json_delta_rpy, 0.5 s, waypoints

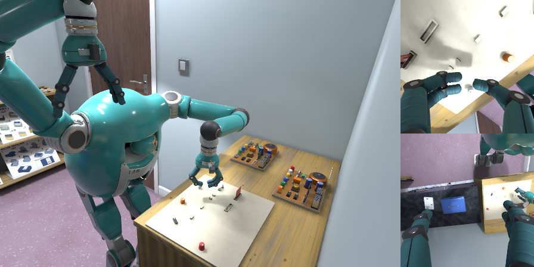R 330 -290 449, 0 0 -100, 0 100 0, 126, tips 0 -75 146, 12 74 147, -12 74 147. L 405 89 56, -2 -1 -100, -70 -71 2, 17, tips 0 18 130, 12 -16 130, -12 -17 131. Base. Camera 850 -575 624, -54 74 -40, 79 61 5

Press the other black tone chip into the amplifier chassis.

{"right": {"position": {"x": 0.1, "y": -0.2, "z": -1.2}, "rotation": {"roll": 0.1, "pitch": 0.1, "yaw": 0.0}}, "left": {"position": {"x": 8.0, "y": -175.8, "z": -15.6}, "rotation": {"roll": 0.2, "pitch": -1.0, "yaw": 19.7}, "thumb": {"thumb_x": 0.0, "thumb_y": 0.2, "thumb_z": -0.8}, "index": {"index_x": 0.0, "index_y": -0.1, "index_z": -0.1}, "middle": {"middle_x": 0.0, "middle_y": 0.6, "middle_z": -0.4}}}
